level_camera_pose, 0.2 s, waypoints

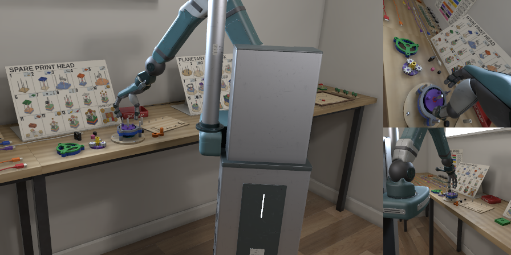R -233 459 1434, 0 100 0, -92 0 39, 62, tips 15 8 124, 24 85 125, 7 86 125. Base. Camera 558, 1 33 94, 100 -4 0
R442615609500600500408500539062t500500500i500500500m500500500 B500500500

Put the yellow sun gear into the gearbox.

R442614609500600500408500539062
